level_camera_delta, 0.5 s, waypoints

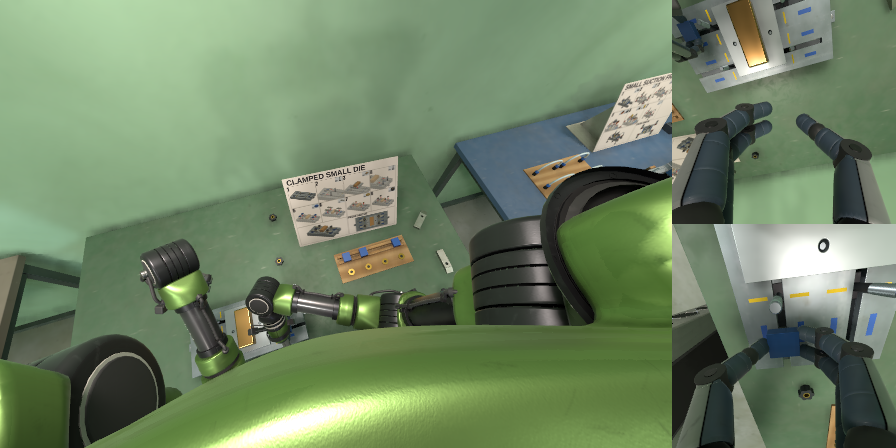R -163 863 36, 0 100 0, -28 0 96, 29, tips 0 -23 145, 12 22 147, -12 22 146. L -382 667 136, 0 100 0, -100 0 4, 26, tips 0 22 146, 12 -21 146, -12 -20 146. Base. Camera 939, 0 90 43, 100 0 0

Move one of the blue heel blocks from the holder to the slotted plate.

R501509500502497500485t500516495i500486496m500487496 L500500500500500500501t500501499i500500500m500500500 B500500500
